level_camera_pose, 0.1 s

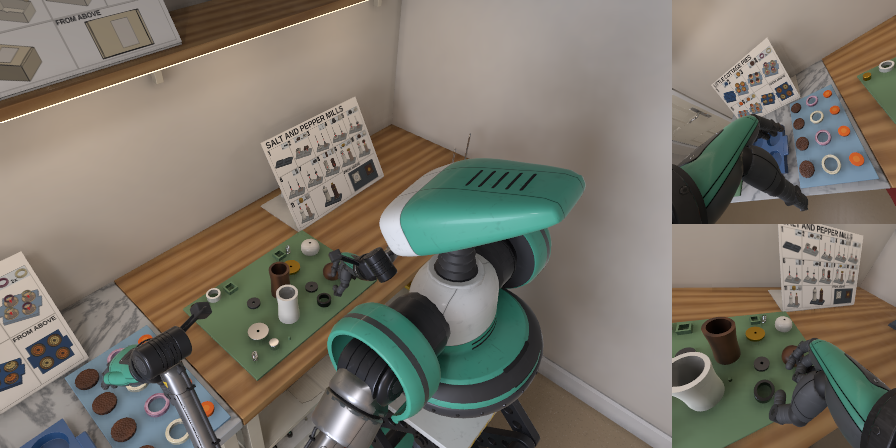R -6 965 879, -43 90 -4, -10 -1 100, 21, tips 17 22 107, 17 72 108, 6 44 74, -10 40 66, -21 40 59. L -334 798 480, 0 100 0, 88 0 -47, 96, tips 15 12 123, 21 -106 124, 4 -106 125, -13 -107 122, -28 -104 102. Base. Camera 1037, 0 65 76, 100 0 0
R498741470457590496490499600021t500500500i500500500m500500500r500500500l500500500 L416700370500600500588500453096t500500500i500500500m500500500r500500500l500500500 B500500500

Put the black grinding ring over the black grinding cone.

R498742469457590495489500599021t500499500i499501500 L417700370
